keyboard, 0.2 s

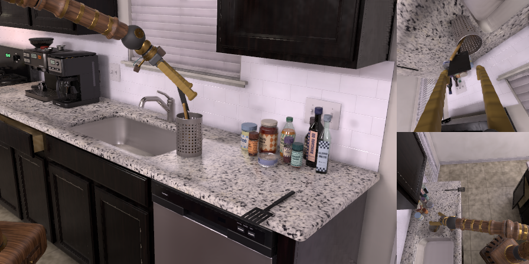R -34 379 1734, 68 70 21, -17 -12 98, 93. Camera 684, 0 31 95, 100 -1 0

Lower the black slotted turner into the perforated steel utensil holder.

-
